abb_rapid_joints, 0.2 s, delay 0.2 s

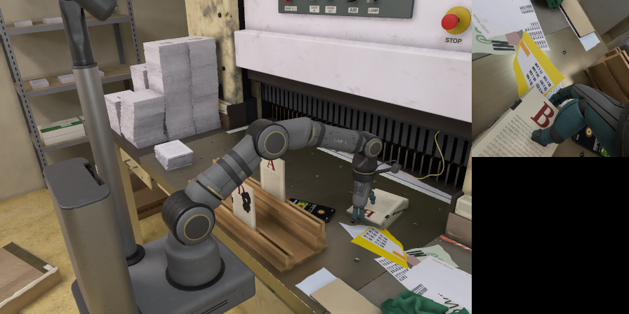R joints 4 50 -9 61 6 73 157, 591 -97 916, 53 10 -84, -83 -16 -54, 55, tips 13 6 104, 17 73 105, 4 75 105. Torso joints 548. Base. Camera -235 -703 1565, 48 77 -42, 83 -55 -6
MoveAbsJ [4.3,50.1,-9.4,61.4,5.6,72.7,156.9], vmax, fine, tool0;
g_MoveTo 54.8;
Set_thumb [12.7,6.4,104.1];
Set_index [17.4,72.8,105.1];
Set_middle [3.8,74.9,104.7];
Set_torso [548.5];
Set_base [0.0,0.0,0.0];

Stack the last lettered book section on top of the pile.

MoveAbsJ [4.7,46.1,-9.2,69.0,6.4,67.2,155.5], vmax, fine, tool0;
g_MoveTo 53.4;
Set_thumb [12.7,6.3,104.1];
Set_index [17.3,72.9,105.1];
Set_middle [3.8,72.3,104.8];
Set_base [0.1,0.0,0.0];
